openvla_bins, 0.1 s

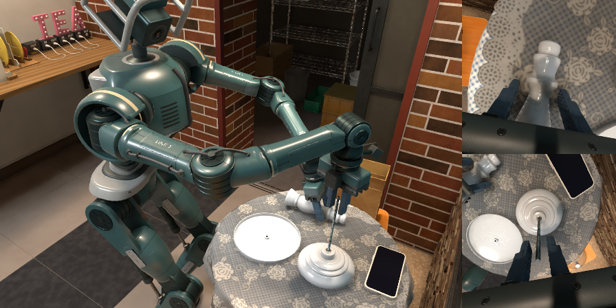R 255 125 892, 1 84 54, 61 43 -67, 24. L 291 178 1165, 28 88 38, -51 47 -72, 58. Base. Camera 1562, -1 -84 -54

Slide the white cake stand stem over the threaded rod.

128 128 128 128 127 128 55 128 128 128 128 128 128 134 128 128 128
